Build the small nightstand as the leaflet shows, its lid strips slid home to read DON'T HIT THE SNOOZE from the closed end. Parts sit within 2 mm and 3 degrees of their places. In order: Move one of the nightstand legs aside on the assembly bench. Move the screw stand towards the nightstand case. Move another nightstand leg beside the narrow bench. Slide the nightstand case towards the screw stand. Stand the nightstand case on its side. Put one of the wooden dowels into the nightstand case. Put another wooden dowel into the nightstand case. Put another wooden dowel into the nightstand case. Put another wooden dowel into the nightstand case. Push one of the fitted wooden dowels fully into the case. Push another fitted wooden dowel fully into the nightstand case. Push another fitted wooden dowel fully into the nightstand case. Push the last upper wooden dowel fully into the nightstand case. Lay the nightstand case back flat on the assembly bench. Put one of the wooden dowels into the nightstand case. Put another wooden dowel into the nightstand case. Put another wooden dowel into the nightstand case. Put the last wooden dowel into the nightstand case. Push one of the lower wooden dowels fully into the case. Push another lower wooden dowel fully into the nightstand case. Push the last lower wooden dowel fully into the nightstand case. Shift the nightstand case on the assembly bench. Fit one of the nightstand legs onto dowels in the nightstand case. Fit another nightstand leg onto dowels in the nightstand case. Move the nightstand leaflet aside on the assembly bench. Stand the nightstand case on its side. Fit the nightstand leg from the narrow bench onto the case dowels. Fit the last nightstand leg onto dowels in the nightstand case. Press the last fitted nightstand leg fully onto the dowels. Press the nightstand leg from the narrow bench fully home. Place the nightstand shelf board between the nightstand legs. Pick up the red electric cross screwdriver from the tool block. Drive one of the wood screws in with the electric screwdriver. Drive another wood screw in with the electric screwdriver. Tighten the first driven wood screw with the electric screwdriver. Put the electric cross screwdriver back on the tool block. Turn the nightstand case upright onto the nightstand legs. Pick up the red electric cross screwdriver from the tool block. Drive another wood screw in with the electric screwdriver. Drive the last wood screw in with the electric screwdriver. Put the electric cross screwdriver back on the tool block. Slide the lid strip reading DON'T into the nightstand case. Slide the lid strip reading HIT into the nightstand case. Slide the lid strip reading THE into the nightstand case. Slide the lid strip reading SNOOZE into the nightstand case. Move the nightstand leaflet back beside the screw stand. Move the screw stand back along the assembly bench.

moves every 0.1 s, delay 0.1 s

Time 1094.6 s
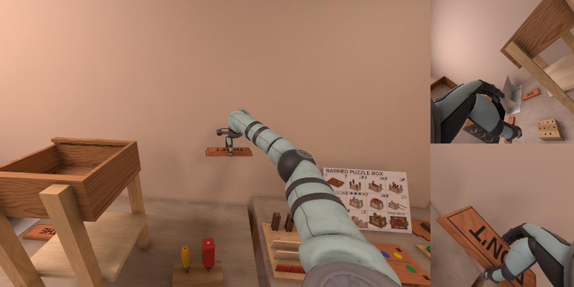C522 R518584433499600500493500600050t513505604i518568605m503569605e552554344 L352578278483594531541535416060t513497605i518424605m503425605e376564174 E458520

R500477498e492480499 L500478499e501480502
R500476498500500500500e491478499 L501477499e501479502
R501477498e492478499 L501477498500500499500e501479502
R500479498e493480499 L500479498e501479501
R500482498500500499500e494481499 L500483499e501481501
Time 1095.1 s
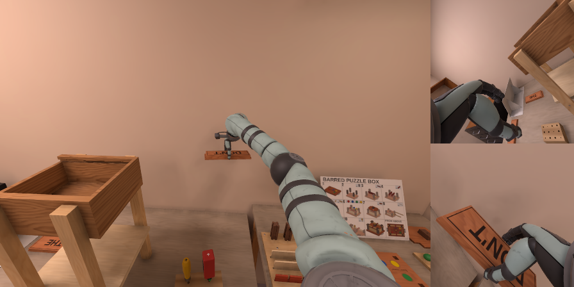C521 R516585436500600500493500600050t513505604i518568605m503569605e548556346 L350579281484594531542535416060t513497605i518424605m503425605e375565176 E458520

R500485498e495485500 L500486499e501485501
R500488498e495491500 L500489499e500489502
R501491498 L500492499e500493501
R501494498 L500494498
hold
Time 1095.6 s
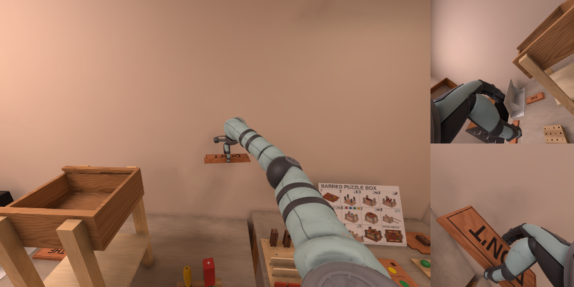C521 R515588437500600500493500600050t513505604i518568605m503569605e545558347 L349582282484594531542534416060t513497605i518424605m503425605e374566178 E458520

hold
L501497499
hold
hold
B501501499
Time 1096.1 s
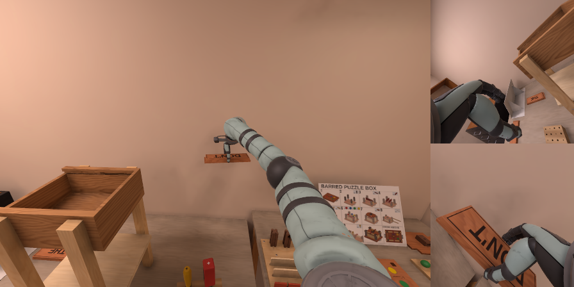C521 R515588437500600500493500600050t513505604i518568605m503569605e545558347 L349582282484594531542534416060t513497605i518424605m503425605e374566177 E458520

B502505496
B504511492
B507517488
R496495496500500500500 B510523483
B512529478
